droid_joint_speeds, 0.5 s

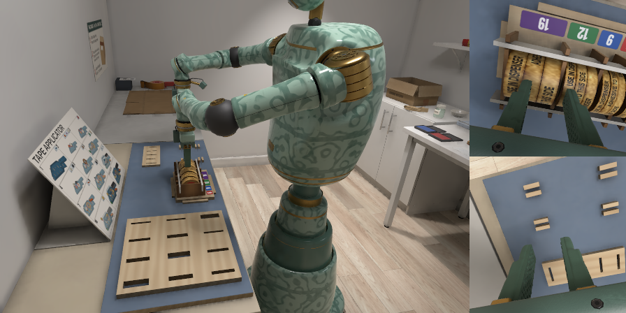R joints 65 66 -67 106 112 -109 71, 430 -364 175, -1 -1 -100, -4 100 -1, 30. L joints 74 -3 -91 74 101 -102 112, 429 -75 101, 0 1 -100, -4 100 1, 37. Torso joints 381. Base. Camera 448 948 602, -17 -89 -43, -99 17 4

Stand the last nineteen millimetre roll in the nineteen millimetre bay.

[0.00, 0.00, 0.00, 0.00, 0.00, 0.00, 0.00, 0.73, 0.24, 0.37, -0.01, 0.71, 0.29, -0.16, 0.39, 0.55, 0.000, 0.000, 0.000, 0.000]
